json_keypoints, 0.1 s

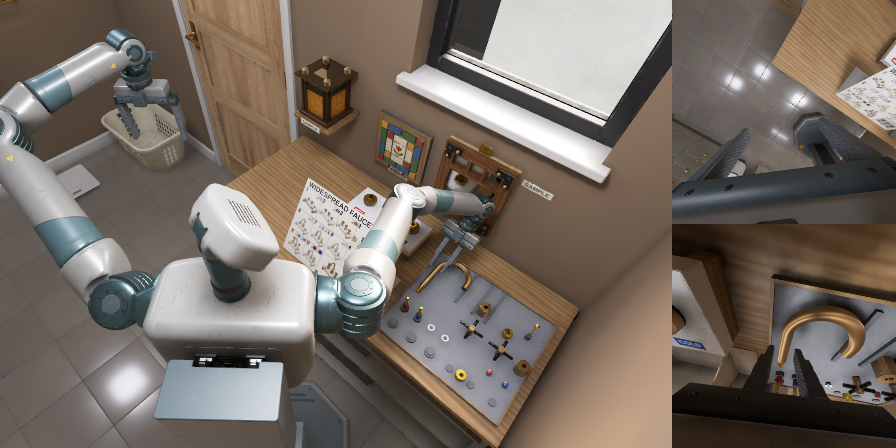R 479 -561 60, -41 43 -80, -66 -75 -7, 36. L 605 322 514, 0 0 -100, 0 -100 0, 128. Base. Camera -328 -185 1279, 63 -1 -78, 2 -100 2
{"right": {"points": [528.1, -613.1, 156.4, 497.7, -540.0, 62.0, 460.7, -582.2, 58.0]}, "left": {"points": [605.5, 321.7, 634.4, 605.2, 247.7, 514.4, 605.1, 395.7, 514.4]}, "base": [0.0, 0.0, 0.000]}

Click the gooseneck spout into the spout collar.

{"right": {"points": [524.0, -615.8, 133.5, 497.5, -541.1, 39.1, 460.6, -583.3, 32.9]}, "left": {"points": [605.5, 321.6, 634.4, 605.3, 247.5, 514.5, 605.3, 395.5, 514.4]}, "base": [0.0, 0.1, 0.000]}
